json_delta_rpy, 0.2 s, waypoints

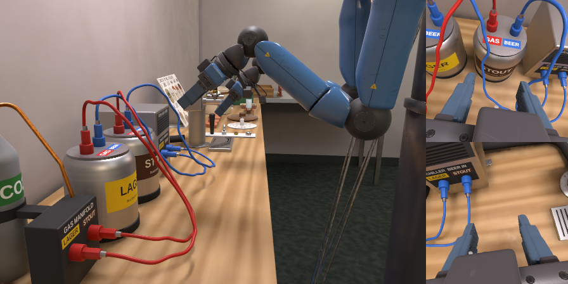R 481 -270 200, 66 0 -75, 0 -100 -1, 60. L 534 83 283, 74 -7 -66, -9 -100 1, 61. Base. Camera 361 1011 410, 11 -96 -25, -99 -11 0

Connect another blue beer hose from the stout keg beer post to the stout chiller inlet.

{"done": true}
